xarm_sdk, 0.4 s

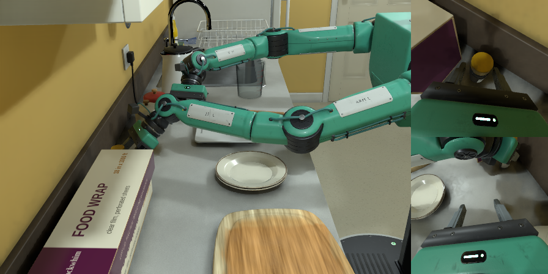R 790 114 105, 16 72 -68, 98 -21 1, 68. L 954 289 58, 69 32 -65, 42 -91 1, 64. Camera 630 1330 642, 7 -90 -44, -100 -6 -3
right.set_servo_cartesian([789.6, 113.5, 105.2, 179.2, -47.3, 78.3])
right.set_gripper_position(523)
left.set_servo_cartesian([953.5, 289.1, 58.4, 179.4, -49.6, 25.3])
left.set_gripper_position(496)

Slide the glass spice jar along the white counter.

right.set_servo_cartesian([789.5, 113.6, 105.3, 179.2, -47.3, 78.3])
left.set_servo_cartesian([960.2, 292.6, 52.2, 179.4, -49.6, 25.3])
